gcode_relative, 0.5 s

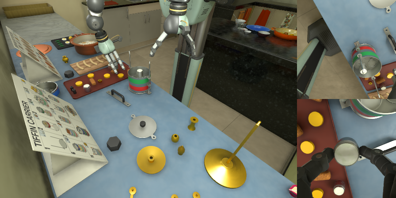R 528 -97 1026, -25 6 -97, 24 97 -1, 35, tips 0 -27 145, 23 92 138, 0 26 147, -23 97 134. L 449 245 1182, -1 0 -100, 83 -56 0, 126, tips 0 86 139, 23 -84 140, 0 -84 140, -23 -84 140. Base. Camera 937 600 1456, -53 -53 -67, -72 69 2

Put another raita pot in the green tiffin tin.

T1 G91 G1 X-56.1 Y84.5 Z43.4 A-0.2 B0.1 C-17.4 S20.5
T2 G91 G1 X0.0 Y0.3 Z-0.1
